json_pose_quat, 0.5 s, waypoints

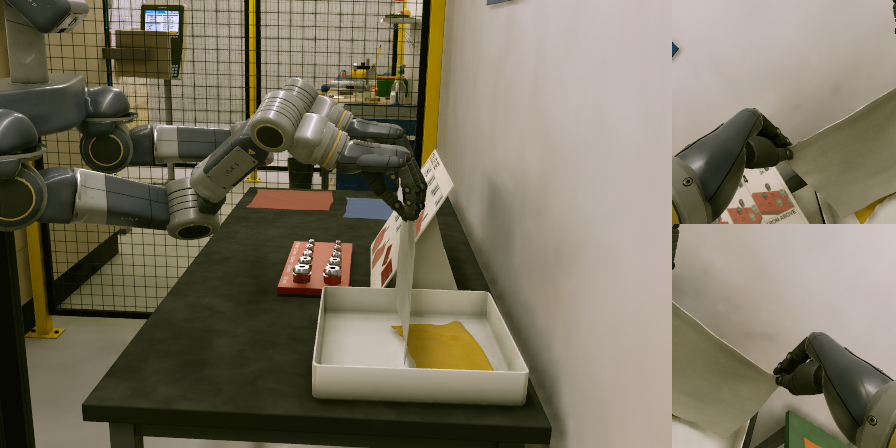R 684 -173 292, 47 3 -88, 88 5 47, 0, tips 13 40 125, 22 49 125, 4 52 126, -13 47 122, -27 49 109. L 684 41 292, 47 -2 -88, -88 3 -47, 0, tips 15 -41 126, 20 -53 126, 3 -47 126, -13 -47 122, -28 -49 109. Base. Camera 617 -1198 554, -4 96 -27, 100 5 2
{"right": {"position": [0.684, -0.173, 0.292], "rotation": [0.164, 0.667, 0.705, 0.176], "gripper": 0.000, "thumb": [0.013, 0.040, 0.125], "index": [0.022, 0.049, 0.125], "middle": [0.004, 0.052, 0.126], "ring": [-0.013, 0.047, 0.122], "little": [-0.027, 0.049, 0.109]}, "left": {"position": [0.684, 0.041, 0.292], "rotation": [0.167, -0.674, 0.698, -0.175], "gripper": 0.000, "thumb": [0.015, -0.041, 0.126], "index": [0.020, -0.053, 0.126], "middle": [0.003, -0.047, 0.126], "ring": [-0.013, -0.047, 0.122], "little": [-0.028, -0.049, 0.109]}, "base": [0.000, 0.000, 0.000]}

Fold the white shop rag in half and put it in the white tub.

{"right": {"position": [0.705, -0.173, 0.284], "rotation": [0.165, 0.667, 0.705, 0.177], "thumb": [0.016, 0.057, 0.119], "index": [0.020, 0.040, 0.122], "middle": [0.005, 0.046, 0.123]}, "left": {"position": [0.705, 0.042, 0.283], "rotation": [0.167, -0.673, 0.698, -0.176], "thumb": [0.017, -0.061, 0.119], "index": [0.020, -0.039, 0.121], "middle": [0.004, -0.042, 0.124], "ring": [-0.013, -0.046, 0.122]}}
